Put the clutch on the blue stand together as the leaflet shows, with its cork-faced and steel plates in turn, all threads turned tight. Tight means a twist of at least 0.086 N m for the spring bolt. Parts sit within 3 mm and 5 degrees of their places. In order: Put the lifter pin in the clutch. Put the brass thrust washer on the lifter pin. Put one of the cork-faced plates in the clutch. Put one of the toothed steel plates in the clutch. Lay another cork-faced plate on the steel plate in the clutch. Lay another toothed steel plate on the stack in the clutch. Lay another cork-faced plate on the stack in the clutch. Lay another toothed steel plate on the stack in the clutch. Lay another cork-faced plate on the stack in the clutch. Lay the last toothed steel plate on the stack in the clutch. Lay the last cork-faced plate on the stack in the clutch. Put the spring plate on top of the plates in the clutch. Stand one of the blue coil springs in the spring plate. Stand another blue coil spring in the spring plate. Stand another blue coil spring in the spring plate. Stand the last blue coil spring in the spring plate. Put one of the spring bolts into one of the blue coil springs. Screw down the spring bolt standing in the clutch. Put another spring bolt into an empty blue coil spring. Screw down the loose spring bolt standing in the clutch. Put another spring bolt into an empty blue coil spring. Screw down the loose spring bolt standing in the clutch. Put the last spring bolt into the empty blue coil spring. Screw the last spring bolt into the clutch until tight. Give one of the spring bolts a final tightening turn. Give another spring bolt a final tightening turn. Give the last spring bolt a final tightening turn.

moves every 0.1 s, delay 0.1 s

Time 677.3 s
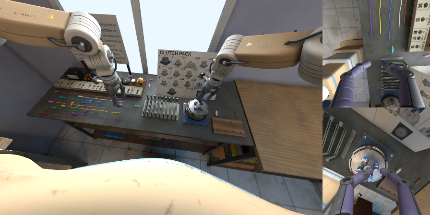C557 R563623341500600500592500540014t500485646i500515647e584525296 L454607330500600500514500599023t500520646i500480647e409515310 E508557

Rt500505500i500494500
R501499498t500499500
Rt500512495i500482492
Rt500523487i500467480
R500499498500504500500t500532480i500458468
R500499498500524500500t500531481i500459470
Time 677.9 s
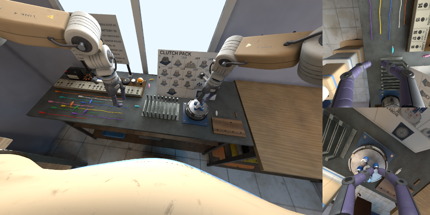C557 R564623341500600500592500540006t500488646i500510646e584525296 L454607330500600500514500599023t500520646i500480647e409515310 E508557

R500499498500546500500
R501499498500556500500
R501499498500560500500
R501499499500561501500
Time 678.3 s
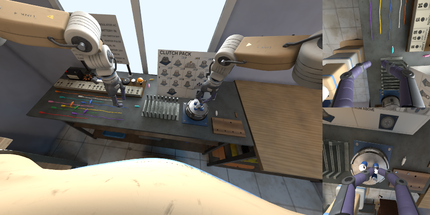C557 R563623341500600500597500475005t500488645i500510646e585530296 L454607330500600500514500599023t500520646i500480647e409515310 E508557

R501499499501560501500
R501499499501560500500
R501499499500559500500e496505502
R501499499500558501500
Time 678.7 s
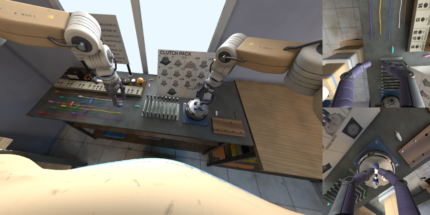C557 R563623341500600500551500414005t500488645i500510646e586533296 L454607330500600500514500599023t500520646i500480647e409516310 E508557

R501499499500559500500e497503500
R501499499500559500500e496499500
R501498499501559500500e499499500
R501499499501559500500e499501499
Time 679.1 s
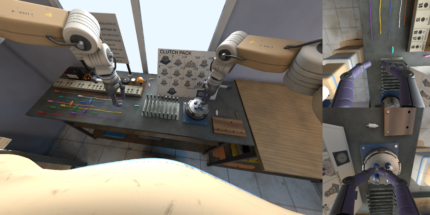C557 R563622341500600499457499410005t500489645i500510647e586533296 L454606330500600500514500599023t500520646i500480647e409515310 E508557

R502499499500560500500e496501501
R502499499500558500500e496501502
R501499499500560499500e498501500
R502499498500559499500e497501500
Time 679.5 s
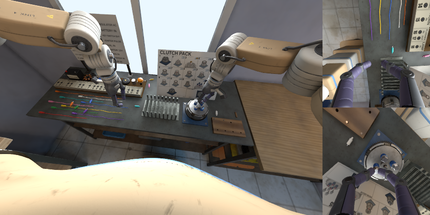C557 R563623341499600500406499466005t500489645i500510647e586534296 L454607330500600500514500599023t500520646i500480647e409515310 E508557

R502498498500559500500e498501501
R502499499500559500500e496502500
R502499498500559500500e497501502
R501499498500559499500e496501501
